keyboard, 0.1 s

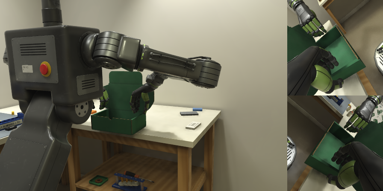R -26 283 1130, -4 100 3, -90 -4 44, 34, tips 15 22 124, 21 71 126, 4 72 125, -12 72 121, -28 74 110. L -245 283 1240, 3 100 -2, -89 4 45, 34, tips 15 -23 124, 21 -71 125, 4 -71 125, -12 -71 122, -27 -74 109. Base. Camera 1184, 0 18 98, 100 3 0

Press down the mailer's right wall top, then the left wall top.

R> f2 s1 x1 L> a1 f2
